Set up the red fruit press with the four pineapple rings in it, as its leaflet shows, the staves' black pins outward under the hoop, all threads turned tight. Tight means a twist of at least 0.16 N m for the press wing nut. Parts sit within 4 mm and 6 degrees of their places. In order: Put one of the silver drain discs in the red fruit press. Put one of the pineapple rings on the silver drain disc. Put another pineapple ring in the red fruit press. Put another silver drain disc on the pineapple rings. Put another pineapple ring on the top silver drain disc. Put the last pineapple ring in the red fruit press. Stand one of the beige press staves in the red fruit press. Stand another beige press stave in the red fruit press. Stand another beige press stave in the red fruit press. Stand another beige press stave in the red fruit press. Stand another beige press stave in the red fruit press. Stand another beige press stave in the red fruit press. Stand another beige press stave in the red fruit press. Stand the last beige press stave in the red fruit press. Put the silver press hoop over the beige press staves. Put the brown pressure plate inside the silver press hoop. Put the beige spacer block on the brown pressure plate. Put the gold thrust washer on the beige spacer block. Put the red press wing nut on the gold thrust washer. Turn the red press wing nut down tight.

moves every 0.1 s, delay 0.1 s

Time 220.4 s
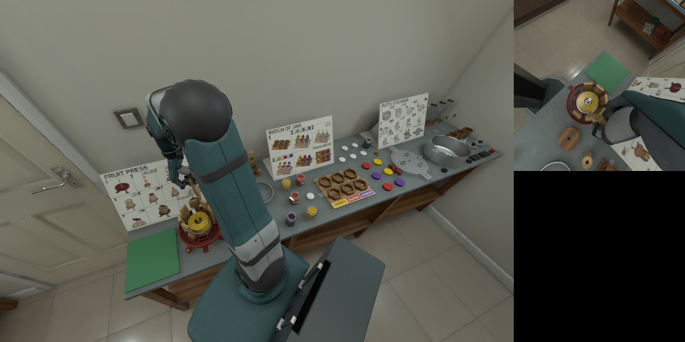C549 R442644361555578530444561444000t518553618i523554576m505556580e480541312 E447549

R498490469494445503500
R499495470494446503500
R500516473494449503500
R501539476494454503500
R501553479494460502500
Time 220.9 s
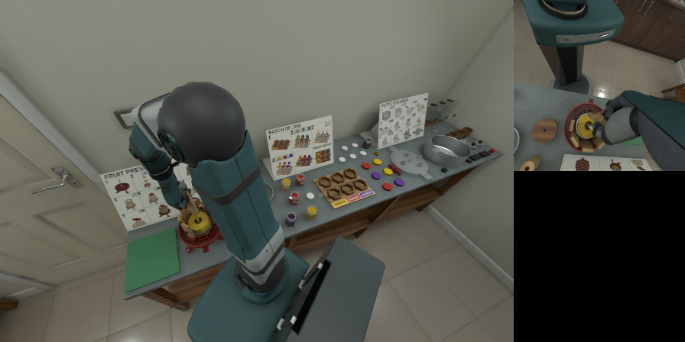C549 R440650348512585552505552415000t518553617i523554576m505556580e484537302 E447549

R502558482495467502500
R502555488497478501500
R502548495498488501500
R502535499499494501500
R502521501
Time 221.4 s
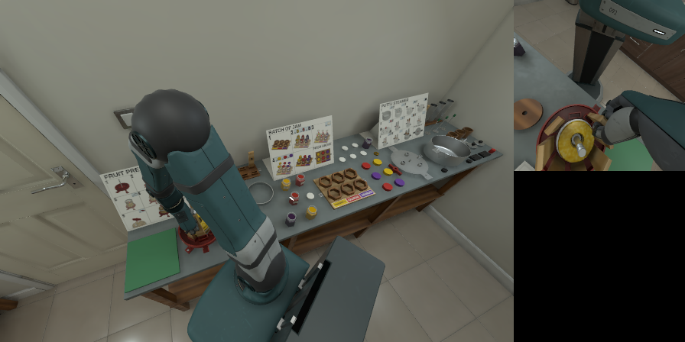C549 R440678341491587548536548420000t518553617i523554576m505556580e470544310 E447549

R502510501500500500500
R501505500
hold
hold
hold
R500502502499498500500
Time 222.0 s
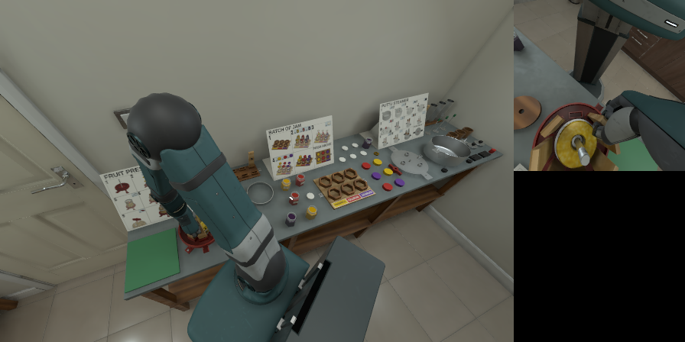C549 R440680342491587548536548420000t518553617i523554576m505556580e468545312 E447549

R500504504498496500500
R499504504498496500500
R499502502499497500500
R498502500
R497503499
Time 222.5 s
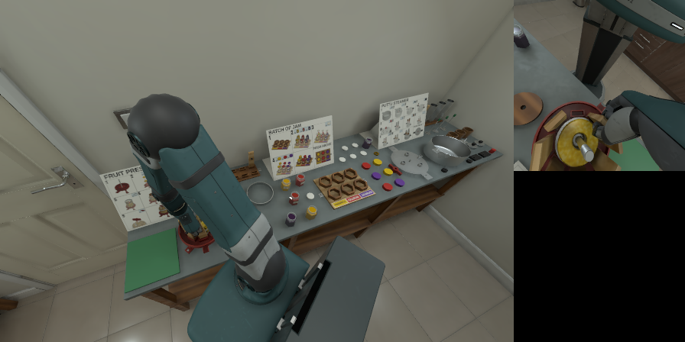C549 R439682343489588545541546421000t518553617i523554576m505556580e466547314 E447549

R496504498
R497504498500500500500
R499503499
R500502501
R501501501
